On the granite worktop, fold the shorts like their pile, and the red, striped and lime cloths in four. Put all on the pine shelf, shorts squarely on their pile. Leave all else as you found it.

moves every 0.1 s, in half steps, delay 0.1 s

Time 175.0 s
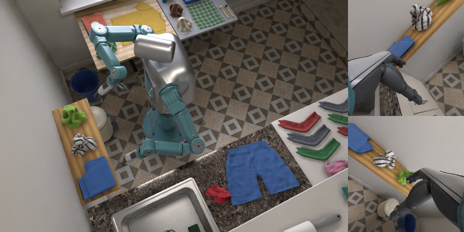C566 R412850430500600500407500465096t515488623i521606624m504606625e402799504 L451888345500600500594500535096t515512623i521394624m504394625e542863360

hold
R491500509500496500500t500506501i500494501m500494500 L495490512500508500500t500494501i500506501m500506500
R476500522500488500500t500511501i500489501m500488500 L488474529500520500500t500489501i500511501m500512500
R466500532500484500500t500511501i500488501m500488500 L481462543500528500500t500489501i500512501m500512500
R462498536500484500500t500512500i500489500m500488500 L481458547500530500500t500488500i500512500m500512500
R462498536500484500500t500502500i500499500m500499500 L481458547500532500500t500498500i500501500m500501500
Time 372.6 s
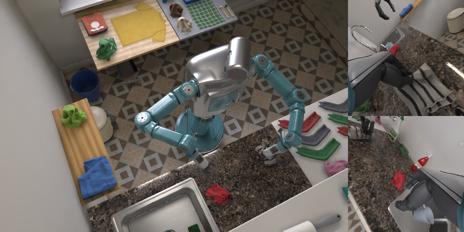C566 R547858331500600500572500431052t515514624i521580626m504580625e471832382 L649884353496600498588505547000t514465625i521452625m504451626e695844431

L516458507498494506500e519480517
L516462507498494504500
L510476505
L504490502500500502500
hold
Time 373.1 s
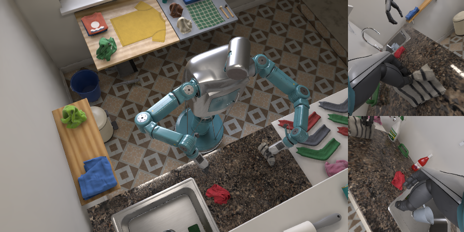C566 R547858331500600500572500431052t515514624i521580626m504580625e471832382 L653876355493600496586508551000t514465625i521452625m504451626e698841433

hold
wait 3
L500500500500498500500
L504490502498488502500
L506478502496480504500
L510470505494474504500
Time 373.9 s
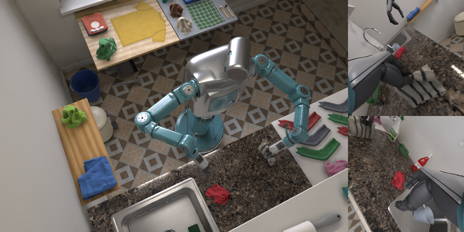C566 R547858331500600500572500431052t515514624i521580626m504580625e471832382 L653875355492600496584509553000t514465625i521452625m504451626e699841434

L508470505494474506500
L510472505494474506500
L510474505494474506500
L510474505494474506500
L510474505494474506500
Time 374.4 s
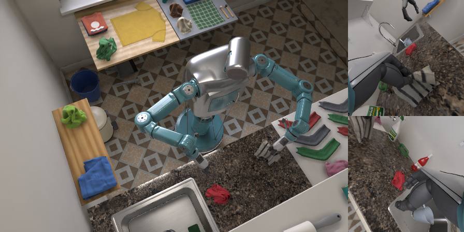C566 R547858331500600500572500431052t515514624i521580626m504580625e471832382 L655867356489599487567517572000t514465625i522452625m504451626e705838443

L510474505494472506500
L512476507494472504500
L512476507494474504500
L512478507496474506500
L510480505494474506500
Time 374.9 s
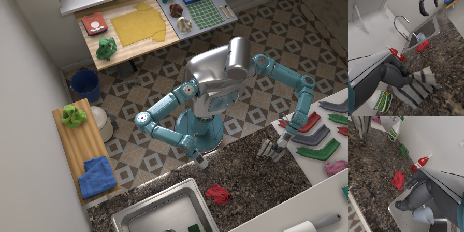C566 R547858331500600500572500431052t515514624i521580626m504580625e471832382 L658861357489597480550523584000t514465625i522452625m504451626e708836448

L508482505492474503500e509488519
L508484505490474501500
L508486507490474499500
L508486507490474499500
L508486505490474499500
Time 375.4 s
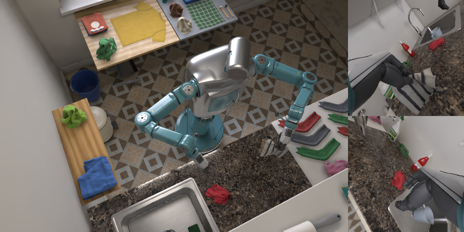C566 R547858331500600500572500431052t515514624i521580626m504580625e471832382 L660856358494595469527531591000t514465625i522452625m504451626e710834454

L508488505490474499500
L508488507490476499500
L508488507490476499500
L510488507490474499500
L508488507490474501500
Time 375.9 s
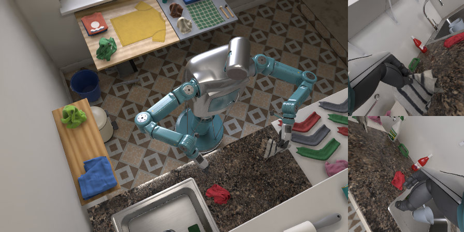C566 R547858331500600500572500431052t515514624i521580626m504580625e471832382 L663853359502592460506540592000t514465625i522452625m504451626e710836454

L508486507490474501500
L508488505490474499500
L510488505490474499500
L510490507490474499500
L510490507488474499500
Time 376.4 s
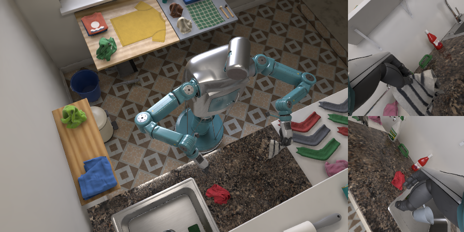C566 R547858331500600500572500431052t515514624i521580626m504580625e471832382 L665850360511588454487547587000t514465625i522452625m504451626e709837452

L508490507490476499500e493498484
L508490507490476499500e491496481
L510490507490474499500
L510492507490476499500
L506494502494484500500
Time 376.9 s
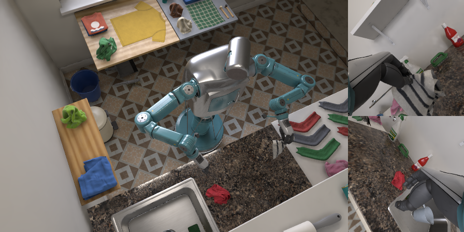C566 R547858331500600500572500431052t515514624i521580626m504580625e471832382 L668846362523583449467556576000t514465625i522452625m504451626e707837447

L502498500
hold
hold
B500500499
B501498495
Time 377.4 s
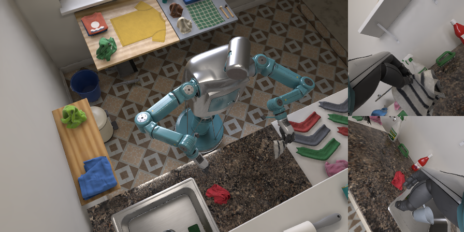C566 R547858331500600500572500431052t515514624i521580626m504580625e471832383 L669846362526582449463557573000t514465625i522452625m504451626e706838446

B503495488
B505492480
B506490473
B507487467
B508484461
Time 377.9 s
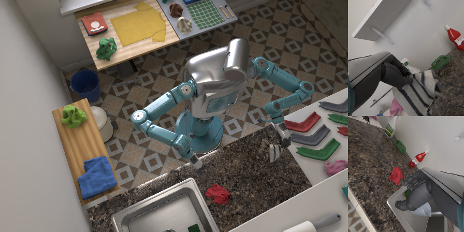C566 R535858330500600500567500426052t515514624i521580626m504580625e461832387 L659846352522582447469557576000t514465625i522452625m504451626e701838431

B509482456
B511480450
B512478444
B512476439
B513474434
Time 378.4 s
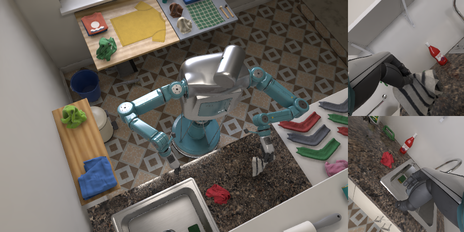C566 R502858331500600500552500415052t515514624i521580626m504580625e439832403 L628846330512582444483557580000t514465625i522452625m504451626e683838398

B514472430
B515470427
B515469424
B516468421
B516467418
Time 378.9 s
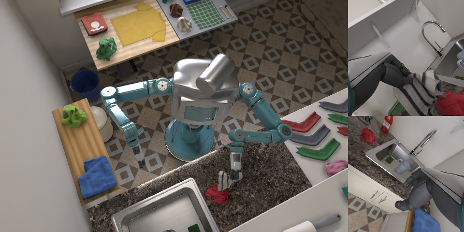C566 R455858344500600500527500404052t515514624i521580626m504580625e413832431 L576846309496582443506557582000t514465625i522452625m504451626e646838359

B516467417
B516466416
B517466416
B517466416
B516466416
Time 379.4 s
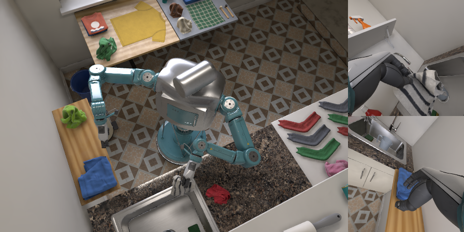C566 R408858374500600500495500400052t515514624i521580626m504580625e395832470 L511846303478582447531557576000t514465625i521452625m504451626e594838328

B516467418
B516468420
B515469422
B515470425
B514471428
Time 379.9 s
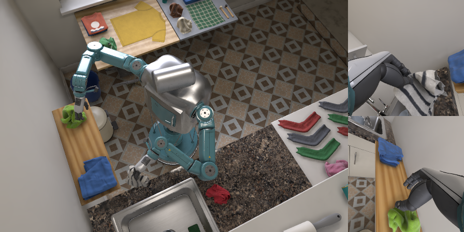C566 R373858416500600500465500406052t515514624i521580626m504580625e390832511 L451846317464582456553557563000t514465625i521452625m504451626e537838316

B513473432
B513475437
B512477442
B511479447
B510481452
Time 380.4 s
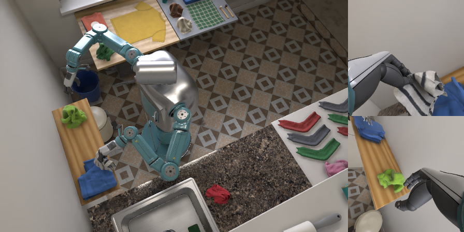C566 R357858452500600500446500416052t515514624i521580626m504580625e394832537 L411846338455582465565557550000t514465625i521452625m504451626e500838317

B509483458
B508486464
B506489471
B505491478
B504494484
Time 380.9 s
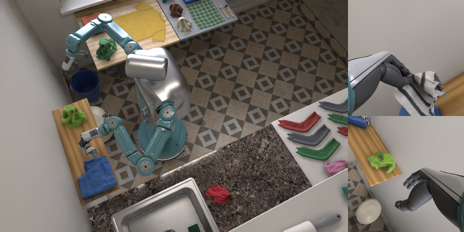C566 R351858480500600500433500426052t515514624i521580626m504580625e401832559 L385846359450582473572557539000t514465625i521452625m504451626e469838324

B502497491
hold
hold
hold
hold
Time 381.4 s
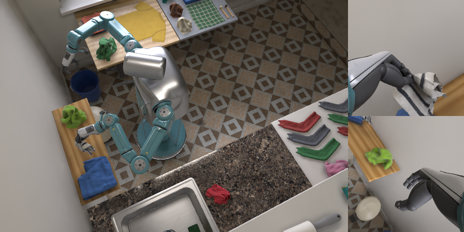C566 R350858483500600500431500427052t515514624i521580626m504580625e402832560 L382846362449582474573557537000t514465625i521452625m504451626e467838325

hold
hold
hold
hold
hold
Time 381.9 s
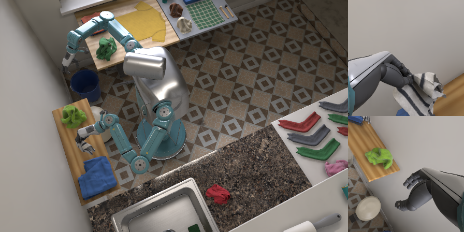C566 R350858484500600500431500427052t515514624i521580626m504580625e402832560 L382846362449582474573557537000t514465625i521452625m504451626e467838325

hold
hold
hold
hold
hold
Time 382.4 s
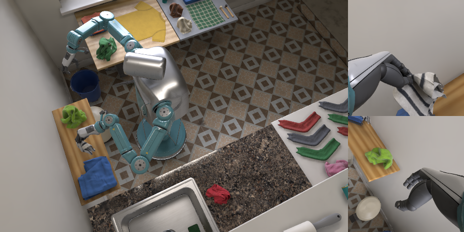C566 R350858484500600500431500427052t515514624i521580626m504580625e402832560 L382846362449582474573557537000t514465625i521452625m504451626e467838325

hold
hold
hold
L476508498498500506500
L454516499495500512500
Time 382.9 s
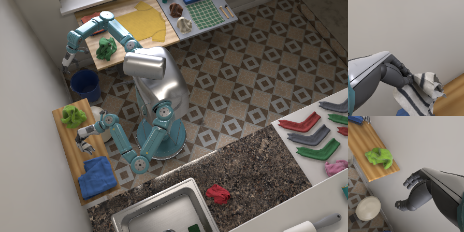C566 R350858484500600500431500427052t515514624i521580626m504580625e402832560 L382846362449582474573558537000t514465625i521452625m504451626e466838325

L442524498493500514500
L442526498491502513500
L444528498491502515500
L446532498491502517500e483526517
L450538501493502518500e485528517
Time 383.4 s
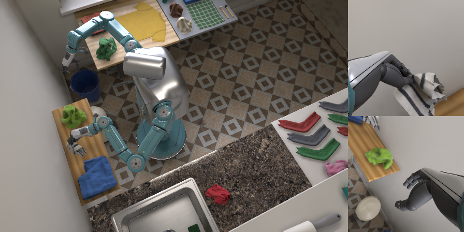C566 R350858484500600500431500427052t515514624i521580626m504580625e402832560 L367852361439573469565568532000t514465625i521452625m504451626e461845330

L454542501493502518500e485530519
L458546501493502516500
L462550501493502514500
L468554500493502512500
L476558502493502512500
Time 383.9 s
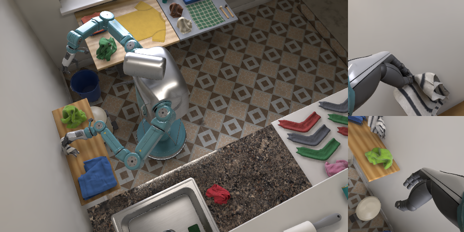C566 R350858484500600500431500427052t515514624i521580626m504580625e402832560 L355863361430562466556578527000t514465625i521452625m504451626e457854335

L496558504e503530512
L516556507498500506500e512526505
L534548508
L543546511
L549540511
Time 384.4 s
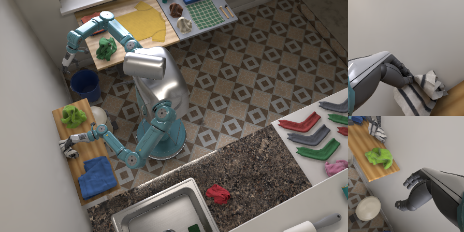C566 R350858484500600500431500427052t515514624i521580626m504580625e402832560 L357877363426557464551582524000t514465625i521452625m504452626e461861336

L547534509
L532520506
hold
hold
hold
